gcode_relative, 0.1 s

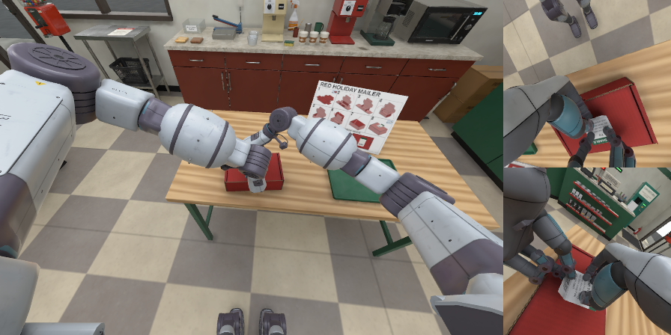R 650 0 100, 1 -1 -100, 4 100 -1, 26, tips 21 35 153, 30 80 154, 5 82 154. L 586 -8 104, 84 5 -54, 51 25 82, 0, tips 22 -44 153, 25 -63 155, 9 -56 78. Base. Head 0 52. Camera 135 0 714, 62 0 -79, 0 -100 0

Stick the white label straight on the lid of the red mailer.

T1 G91 G1 X0.0 Y0.0 Z0.0 A0.0 B0.0 C0.0 S31.1
T2 G91 G1 X0.0 Y0.0 Z0.6 A0.0 B0.0 C0.0 S4.3
T2 M100 (thumb) -0.1 5.1 0.1
T2 M100 (index) -0.9 -7.2 -0.1
T2 M100 (middle) 0.0 0.0 3.2
